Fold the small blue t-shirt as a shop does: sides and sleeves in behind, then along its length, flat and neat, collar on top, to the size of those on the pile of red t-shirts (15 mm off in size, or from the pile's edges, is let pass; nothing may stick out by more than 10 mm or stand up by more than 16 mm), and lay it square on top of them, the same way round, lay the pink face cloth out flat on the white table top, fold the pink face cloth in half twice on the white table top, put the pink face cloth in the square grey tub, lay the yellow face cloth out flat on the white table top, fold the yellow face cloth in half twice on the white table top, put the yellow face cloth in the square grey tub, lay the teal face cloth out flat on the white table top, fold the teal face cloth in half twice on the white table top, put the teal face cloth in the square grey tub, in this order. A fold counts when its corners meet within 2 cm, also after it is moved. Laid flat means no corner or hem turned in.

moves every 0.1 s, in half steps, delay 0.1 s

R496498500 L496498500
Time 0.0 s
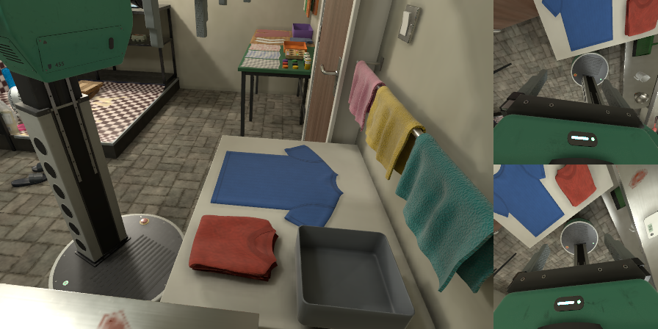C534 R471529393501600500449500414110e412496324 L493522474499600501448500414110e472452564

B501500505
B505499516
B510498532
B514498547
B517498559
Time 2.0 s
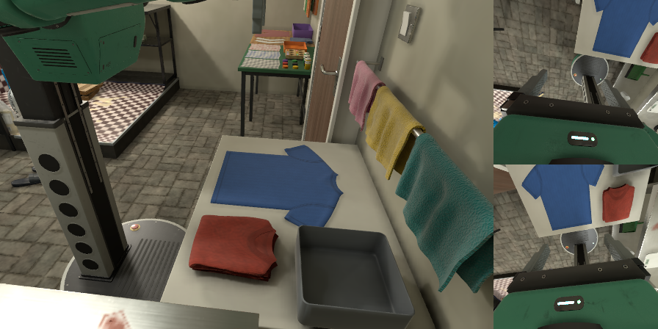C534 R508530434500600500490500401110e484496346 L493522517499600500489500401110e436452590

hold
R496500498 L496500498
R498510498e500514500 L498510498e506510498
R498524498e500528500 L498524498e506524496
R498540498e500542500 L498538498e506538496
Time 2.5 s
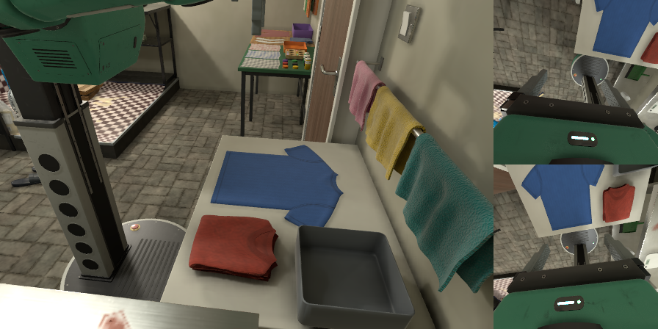C534 R508531434501600500490500401110e484497346 L493523517499600500489500401110e437453590

R498550498e500548500 L498548498e506544498
R498552498e502552500 L498552498e508544498
R498544498e500546500 L496544498e506542498
R496540498e500544500 L496538498e504540498
R496538498e500542500 L496536498e504540498
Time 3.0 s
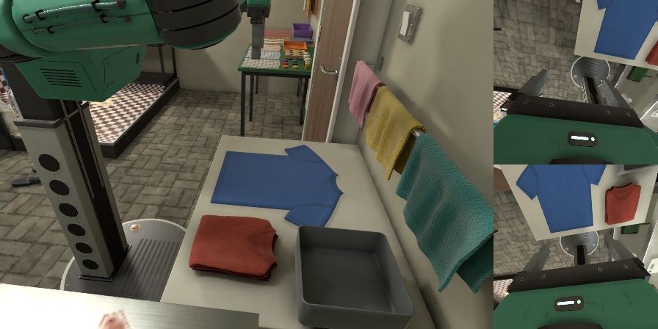C534 R508544434500600500490500401110e484508346 L493536517499600500489500401110e437464590

R498538498e500542500 L498538498e504540496
R498540498e500544500 L498542498e506542496
R498540498e500546500 L498540498e504542498
R498542498e500546500 L498540498e504542498
R498536498e500542502 L498536498e502542498
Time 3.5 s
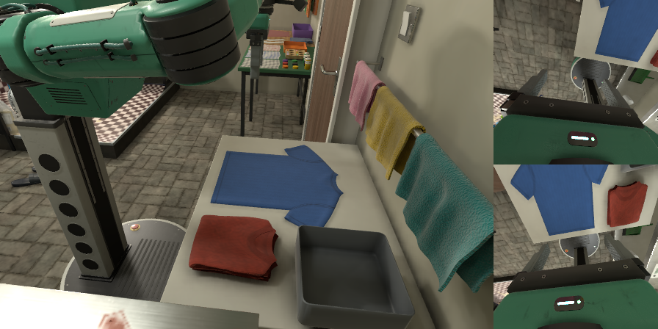C534 R508555434500600500490500401110e484519346 L493547517499600500489500401110e437475590

R496524498e500534502 L496526498e502536496
R496510498 Le502518496
hold
R498498498
L498500498
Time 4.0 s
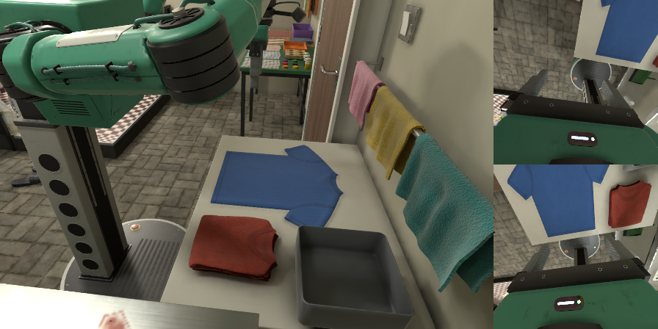C534 R508559434500600500490500401110e484526346 L493551517499600500489500401110e436482590

hold
hold
L498498500
L498498506500498498500
L501496514498494498500
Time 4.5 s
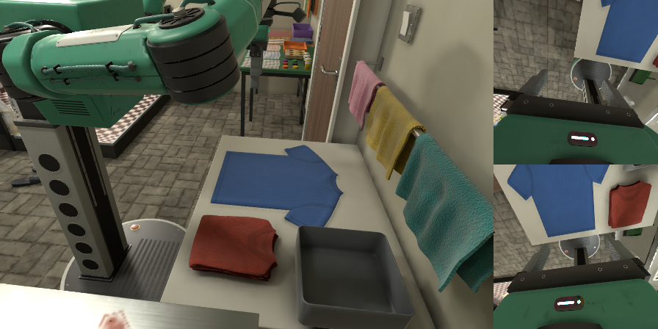C534 R508560434500600500490500401110e484526346 L493551518499600500489500401110e436482590

L503496522498492498500e487510513
L505496530496490496500e481512515
L508498538496488496500e475518521
L508498546496484496500e473524525
L506500550494482496500e469530529
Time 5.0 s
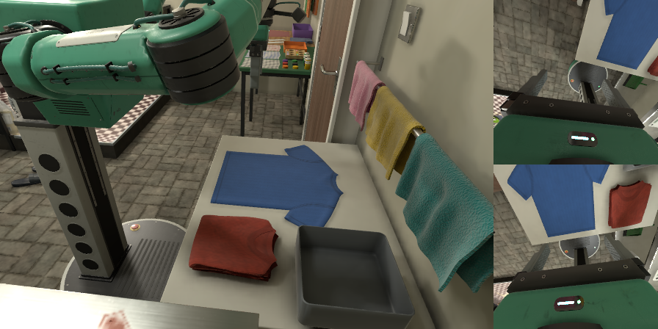C534 R508560434500600500490500401110e484526346 L495551526502600497498497400110e431486595

L506502554492482494500e465538532
L507508558492482494500e463544534
L505514560490482496500e465552534
L505520558488482499500e469558533
L504526554488482499500e473566533
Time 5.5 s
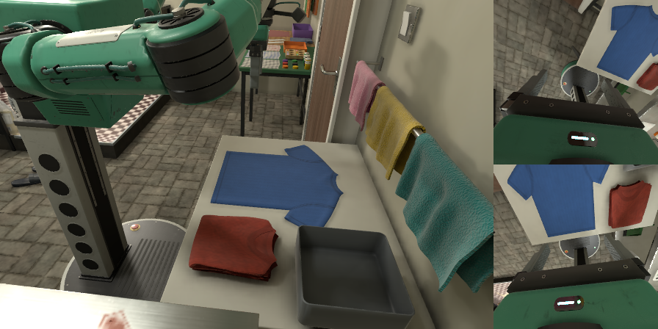C534 R508560434500600500490500401110e484526346 L497554541507599488515488402110e421497604

L506534548488482499500e479570531
L506540540486484501500e485578529
L507548532484486501500e491586526
L511554522486490503500e503586522
L514558509486494503500e517588515
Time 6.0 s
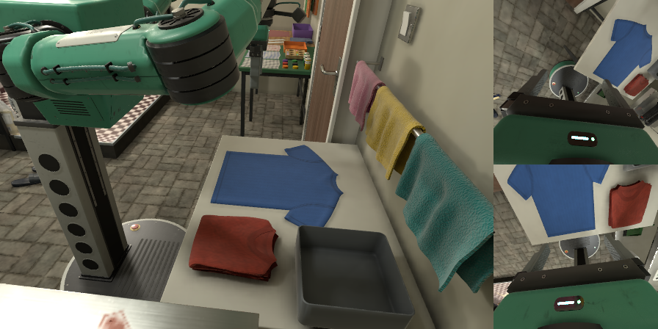C534 R508560434500600500490500401110e484526346 L500563551509597477528476407110e416518612

L518562495486496505500e525594513
L521560481488500505500e540594506
L525560467490502504500e550594500
L528558455490506504500e562590493
L529554443492510504500e567578487
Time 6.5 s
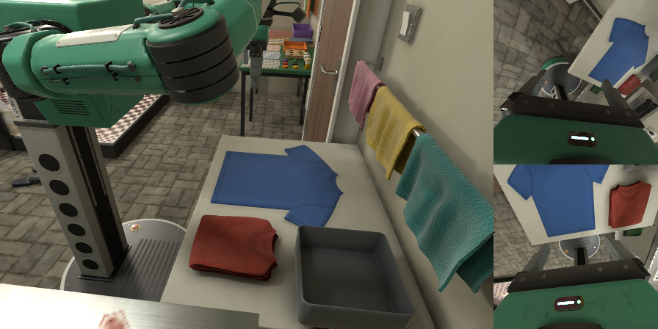C534 R508560434500600500490500401110e484526346 L506579549506594466531466411110e423541615

L531546435496512502500e577562478
L531540429500514502500e583554472
L529536425504516502500e587538468
L527530425506518502500e585526466
L527524425508518500500e584516462
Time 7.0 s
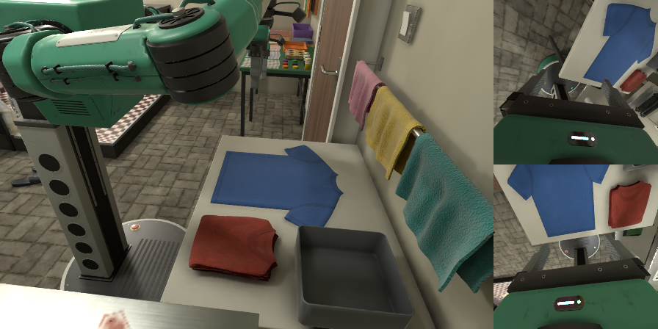C534 R508560434500600500490500401110e484526346 L515593530498593464520465409110e442556609

L525518427510516498500e582510458
L523514431512516497500e578498458
L519510437514516497500e574492457
L517506443514516495500e568486457
L516504449514516493500e560476461
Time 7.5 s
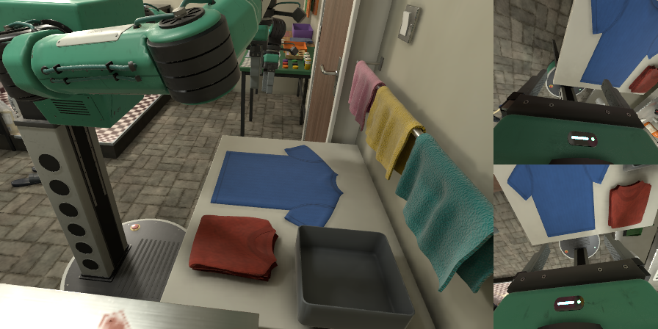C534 R508560434500600500490500401110e484526346 L521597514494596473507473404110e463557598

L514500457514514493500e554474462
L514498463516512493500e548476464
L511498469514510495500e541476468
L509498474512508495500e535480470
L507496480510506496500e527480477
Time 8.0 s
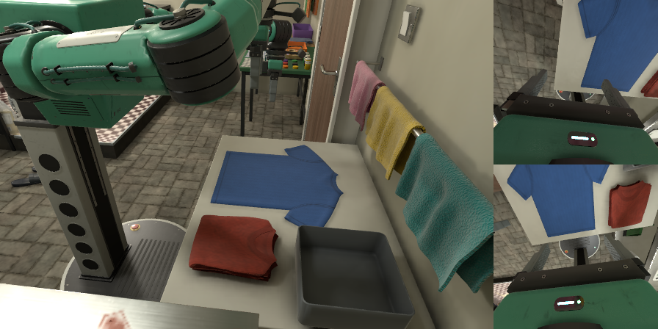C534 R508560434500600500490500401110e484526347 L525598503497599487493487401110e476551589

L505496486508504496500e523484477
L504496490506504496500e515488485
L502496494504502498500
L498498496
hold
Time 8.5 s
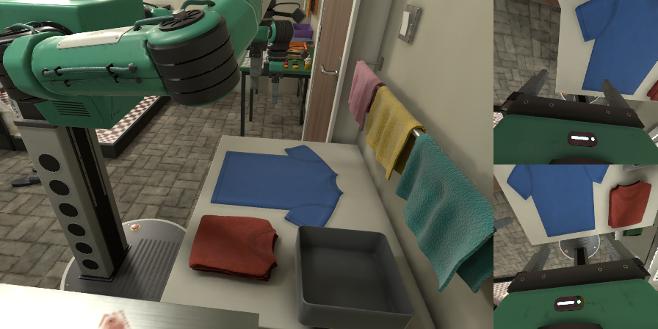C534 R508560434500600500490500401110e484526347 L527598500499600493490493401110e481547585

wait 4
L496496498
hold
hold
hold
R491508514500500500496e502486510 L506504498500500500496
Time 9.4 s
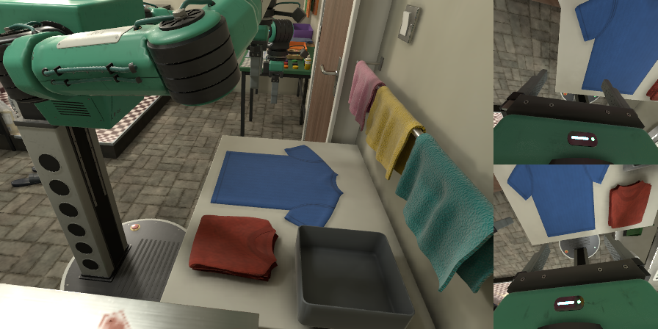C534 R508560434500600500490500401110e484526347 L527597500499600493490493401110e481546585

R481518531500500500490e505474520 L516508495500500500489
R476526543498500500500e511484530 L524512497
R474534549498500500492e518502539 L528514497500500500492
R472542555 L532518497
R471546559500500500491 L534520494500500498491
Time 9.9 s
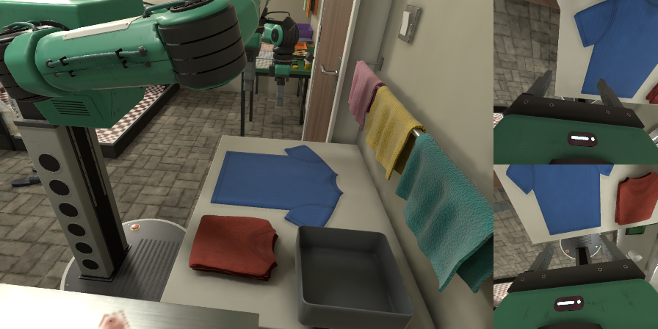C534 R504565442500600499490499401092e486523353 L532600500499600493490493401091e483547582

R469550559498500500500 L534522494
R467556562498500500491 L534524494500500498490
R469562561 L536528494
R471566559498500500490 L536532494500500500489
R473570557 L534534494
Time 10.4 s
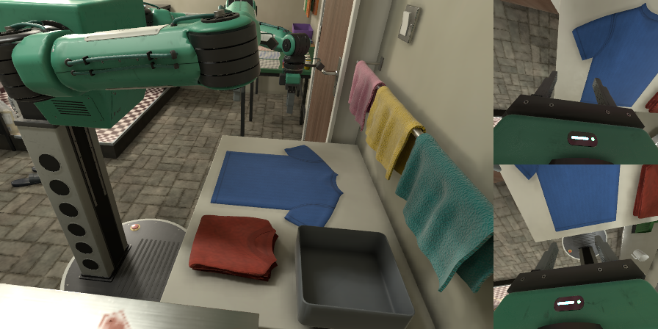C534 R497580459500600497490497401074e492529368 L541607499499600493490493401072e487551578

R474574555498500500490 L530534495502500500490
R476576549 L528536497
R480578543498502500490 L526536495
R484578539 L522538495500500498500
R490576535498500500492 L520536495500500498489
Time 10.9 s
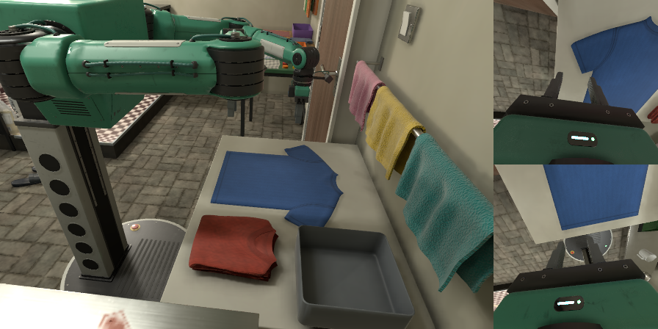C534 R491602474499600494489494401044e496539383 L550618497499600493490493401051e490555572

R493574528 L518536497e509514482
R495572524 L514536497e509514482
R497570518 L510536498e507516484
R499568514 L508536498e505518486
R499564512 L508534498e505516486
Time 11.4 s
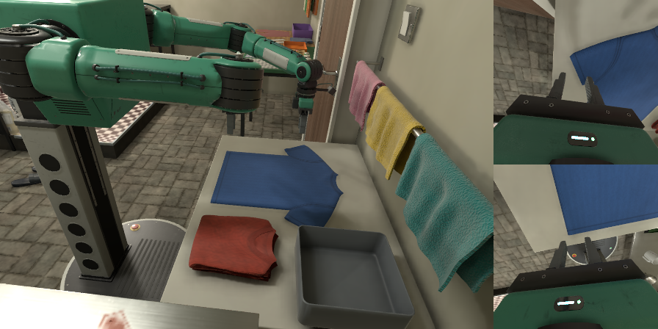C534 R490622481499600493489493401036e496550393 L555628497499600493490493401040e492559568

R498560508 L506530498
R498550506 L504524498
R498540504 L502520498
R498522502
L498502498
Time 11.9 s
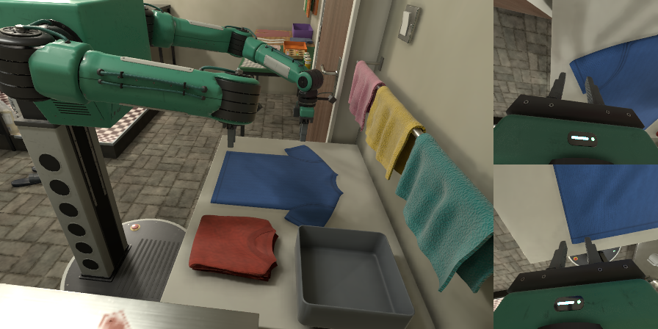C534 R490635483499600493489493401036e495559397 L557636497499600493490493401040e493563566

hold
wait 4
R498496496
hold
hold
hold
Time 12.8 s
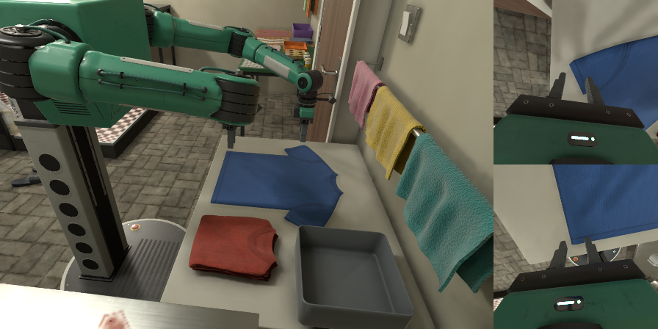C534 R490636483499600493489493401036e495559397 L557636497499600493490493401040e493563566

R498502498 L498500498
R498506498 L496504498
R498510498 L496510498
R498512498 L496512496
R498514496 L496514496
